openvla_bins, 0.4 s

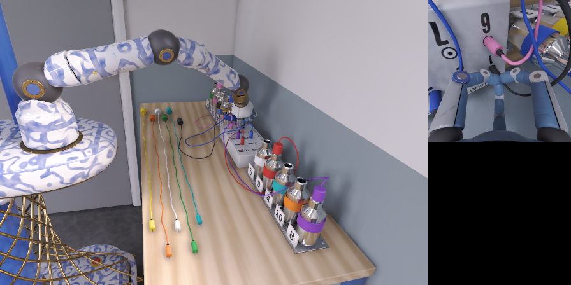R 131 -92 1203, 16 46 87, 35 -85 39, 2, tips 0 -7 130, 9 4 132, -9 4 132. Base. Camera 559, 6 -88 -47

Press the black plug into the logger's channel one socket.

128 127 127 128 128 128 0 128 124 129 132 131 130 124 130 130 128 128 128
